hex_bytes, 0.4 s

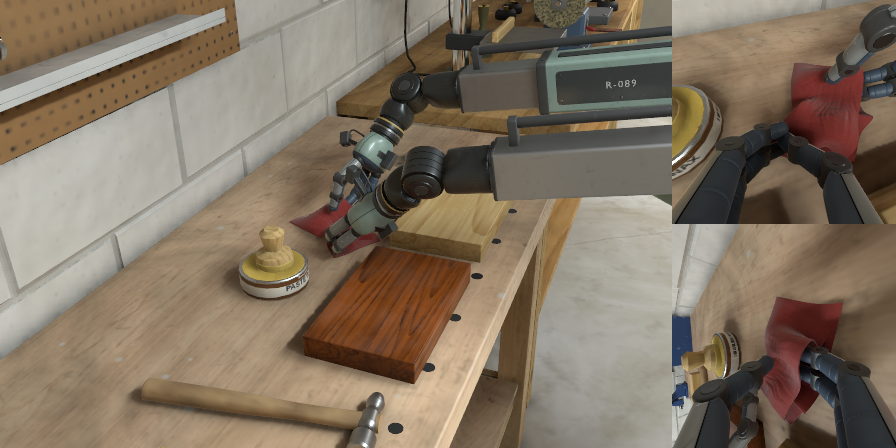R -23 581 1156, -57 71 -42, 39 68 63, 20, tips 0 -20 145, 12 17 146, -12 17 147. L -23 592 1050, -53 70 48, 72 6 70, 0, tips 0 1 144, 12 -4 146, -12 -3 145. Camera 615, -2 47 88, 100 5 0

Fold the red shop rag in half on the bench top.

8217F67D581081889FCDD800811807800800800800800800800800800800800800FFF800800800800800800800800800
